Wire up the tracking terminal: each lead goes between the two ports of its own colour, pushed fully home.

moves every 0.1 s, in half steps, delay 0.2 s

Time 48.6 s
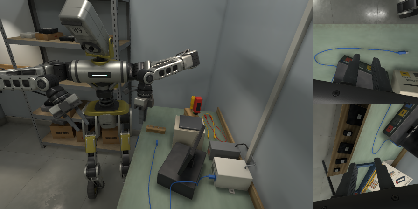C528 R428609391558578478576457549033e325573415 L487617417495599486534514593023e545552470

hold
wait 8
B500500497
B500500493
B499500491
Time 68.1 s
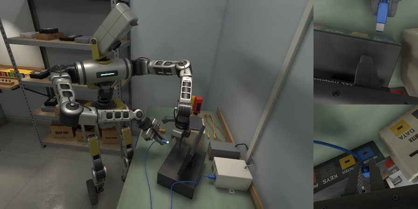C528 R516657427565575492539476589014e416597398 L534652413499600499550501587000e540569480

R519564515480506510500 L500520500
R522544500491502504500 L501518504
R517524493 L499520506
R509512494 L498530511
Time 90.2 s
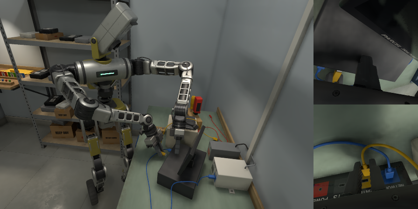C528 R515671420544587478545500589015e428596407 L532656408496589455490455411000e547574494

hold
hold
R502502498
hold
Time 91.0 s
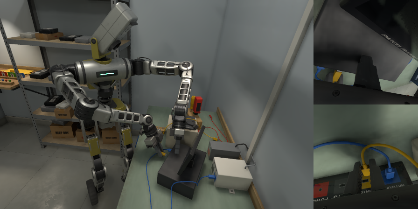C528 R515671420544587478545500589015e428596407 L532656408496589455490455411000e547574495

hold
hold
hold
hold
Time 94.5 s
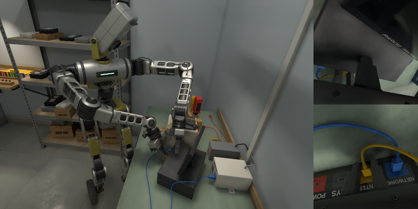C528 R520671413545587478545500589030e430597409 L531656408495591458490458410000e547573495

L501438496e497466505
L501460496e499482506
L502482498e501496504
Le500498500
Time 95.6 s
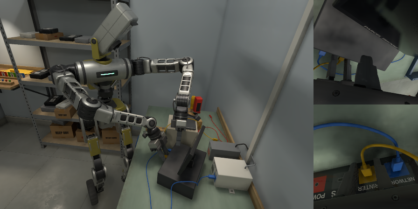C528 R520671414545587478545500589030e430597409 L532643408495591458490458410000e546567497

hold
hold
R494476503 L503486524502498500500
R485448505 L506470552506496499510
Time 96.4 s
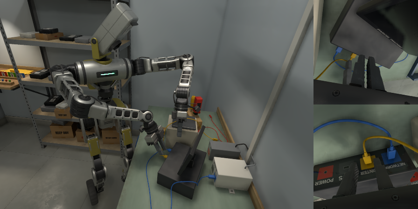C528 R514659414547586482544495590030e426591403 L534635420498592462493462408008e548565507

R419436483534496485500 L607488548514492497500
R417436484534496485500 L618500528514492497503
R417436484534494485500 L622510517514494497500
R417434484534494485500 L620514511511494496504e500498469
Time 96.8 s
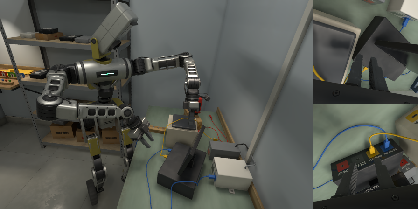C528 R494643411557582505539467586033e395585387 L557630434503596472498472404016e548565520

R415434484534496485500 L619524515511492496500
R417434484532496486500 L617532524511492496504
R424440484530496488500 L605548538513492495500
R434448486528496488500 L592560551513492495503
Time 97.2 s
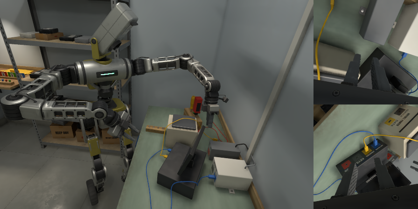C528 R478630408564573524533446578033e374584386 L580634437506598480502480402025e549566515

R449460490521496492500 L572572563511494496500
R466472492513498495500 L555580571509494496500
R483486497508498498500 L540580568509494496500
L529574553507496497500
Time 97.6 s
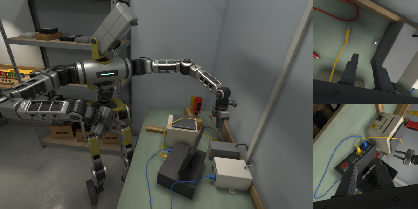C528 R464619406569562538526430567033e355586390 L599650451509599490508490401027e549574510

L516562531
L507546513502498500503
L502524502
hold
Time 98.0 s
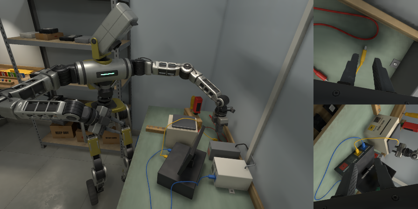C528 R464618405568561539526429566033e354586390 L603663459510599494510493401030e549581509

hold
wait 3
L502508500502502498500
L504520499504504497500
L508530498504506497500
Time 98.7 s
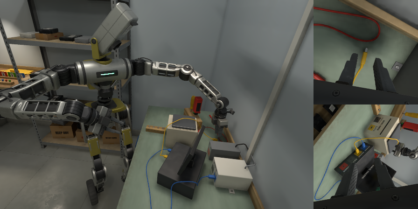C528 R464618405568561539526429566033e354586390 L603664459511599495510493401030e549582508

L508536498504508497500
L506534499
L504528499
L502520500
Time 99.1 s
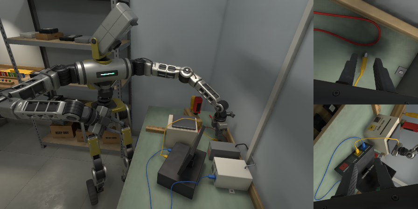C528 R464618405568561539526429566033e354586390 L605671459513599497505496400030e548586503

L500514500
L502506500
hold
hold
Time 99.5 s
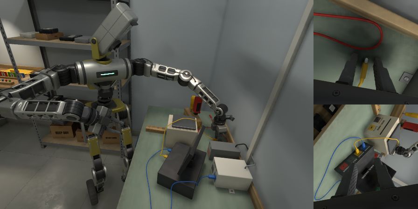C528 R464618405568561539526429566033e354586390 L605675459513599497505496400030e548589501

L500500500502500500469
hold
L500500500500500500500
hold
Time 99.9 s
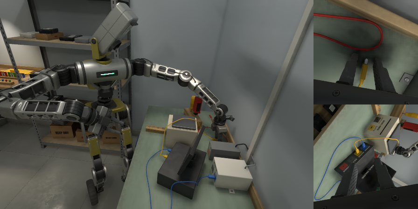C528 R464618405568561539526429566033e354586390 L605675459513599498505497400008e548589501

hold
hold
L498472500
L496440499498502500500
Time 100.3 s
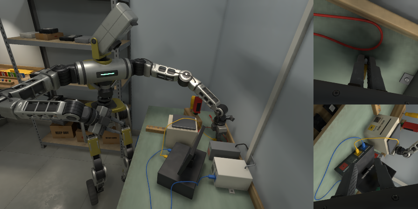C528 R464618405568561539526429566033e354586390 L605675459513599497505497400008e548589501

L484412493494504501500
L471396487488506502500
L462386483484508503500
L457388480484510503500
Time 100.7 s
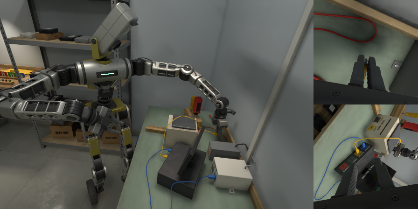C528 R464618405568561539526429566033e354586390 L603661458513599494503493400008e549581508

L449394477482510503500
L440400473483510505500
L424412468481512506500
L411428462481514506500
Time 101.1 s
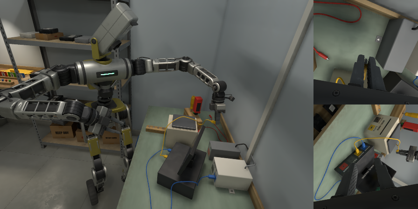C528 R464618405568561539526429566033e354586390 L592636453510597480496480402008e549572523

L398448459481512506500
L389466454481512508500
R507502503 L387482455481512508500e496498513
R514502508 L385494455483512507500e498492502
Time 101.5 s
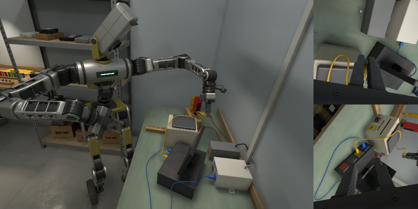C528 R464618405568561539526429566033e354586390 L569621444503593464487464407008e547571533

R523504512 L383498454483512507500e501496494
R527506515 L383500454483510507500
R530506517 L385500455483510507500
R528506517 L385500455483512507500
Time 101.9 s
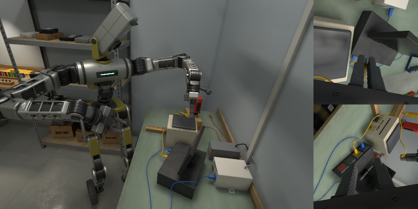C528 R468619408568562539526429566033e358587389 L544620434495588452482452414008e547570532

R528510517 L383502456483512507500
R527512515e527498495 L383506456483512507500e505484450
R527514515e527500495 L385512455483512507500
R525514513e524500495 L390520456483512507500
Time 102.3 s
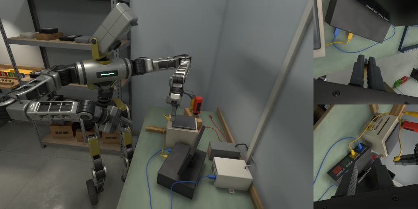C528 R474621412568562539526429566033e365587387 L518621424486581443477441422008e549568523

R521518514 L401528462485510507500
R518514511 L415532470487508507500
R514512508 L436528476489506506500
R509510504 L458520482493504505500
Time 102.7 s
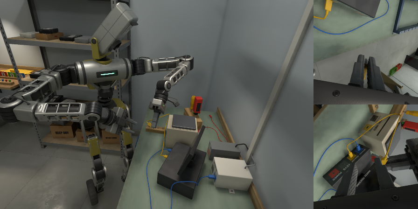C528 R479624414568562539526429566033e370588386 L496627416478573436474432431008e549569509

L479508488
L495504497
hold
hold
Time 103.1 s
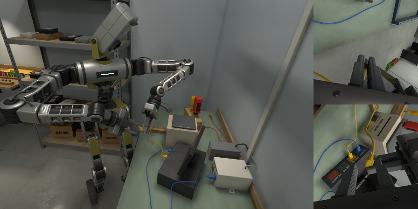C528 R481626415568562539526429566033e371588386 L490629414475571434474429434008e548572504

hold
hold
L502500500
R500498500 L504500499
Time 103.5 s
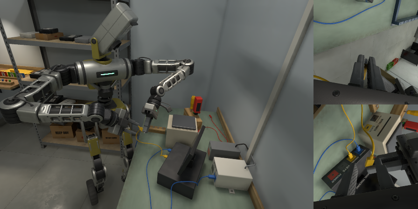C528 R481626415568561539526429566033e371588386 L490629414475571434474429434008e548572504

hold
hold
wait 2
R507504503500500500521
R511510506
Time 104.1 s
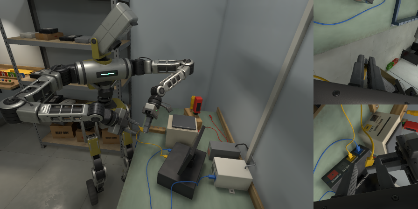C528 R481626415568561539526429566033e371588386 L491629414475571434474429434008e548572504

R518514509
R520516510
R518514511
R516512507500500498500
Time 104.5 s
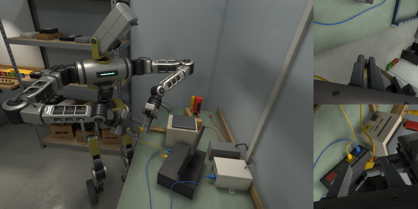C528 R484628416568561539526429566054e374589386 L491629414475571434474429434008e548572504

R511510506
R507508505
R504504501
hold
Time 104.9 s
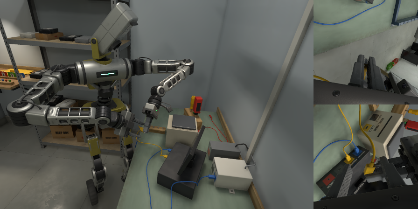C528 R487630418569561539525429566054e378591386 L491629414475571434474429434008e548572504

hold
R500498500500502500460
R500498500500502500460
R500500500500500500460
R497506494500500502478
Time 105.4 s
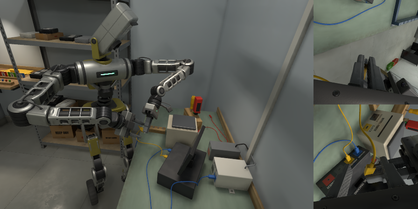C528 R487630418569561539525429566036e378591386 L491629414475571434474429434008e548572504

L494498503
hold
hold
hold
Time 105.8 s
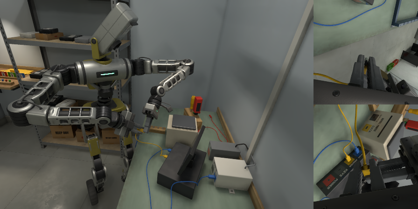C528 R487630418569561539526429566015e378591386 L491630414476571434474430434008e548572504

L496500503500502502522
hold
hold
hold
L504488509
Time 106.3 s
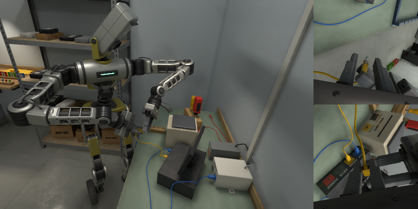C528 R487630418569561539525429566015e378591386 L491630414475571434474430434030e549572504

L514468528e501480538
L538464550511500496500e502468563
L573478569528500488500e498470574
R504510511494498501500 L597494577544500483485
